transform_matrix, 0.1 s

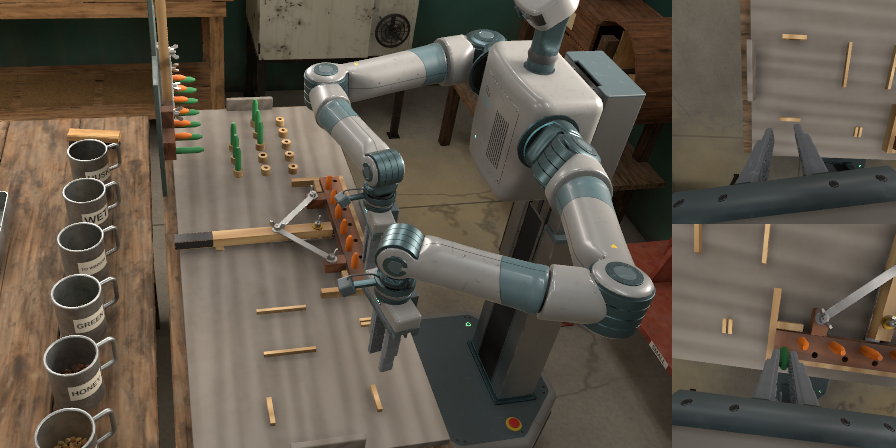R 445 177 91, 0 0 -100, 0 -100 0, 15. L 518 515 179, 0 -1 -100, 19 -98 1, 34. Base. Camera 861 1321 1204, -21 -74 -64, -97 21 8
right matrix: 1.000 -0.003 0.000 0.445 -0.003 -1.000 -0.001 0.177 0.000 0.001 -1.000 0.091; gripper: 0.015
left matrix: 0.982 0.189 -0.001 0.518 0.189 -0.982 -0.007 0.515 -0.003 0.007 -1.000 0.179; gripper: 0.034
base: 0.000 0.000 0.000

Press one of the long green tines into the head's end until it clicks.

right matrix: 1.000 -0.004 0.001 0.445 -0.004 -1.000 -0.002 0.177 0.001 0.002 -1.000 0.094; gripper: 0.000
left matrix: 0.982 0.189 0.000 0.517 0.189 -0.982 -0.007 0.514 -0.001 0.007 -1.000 0.180
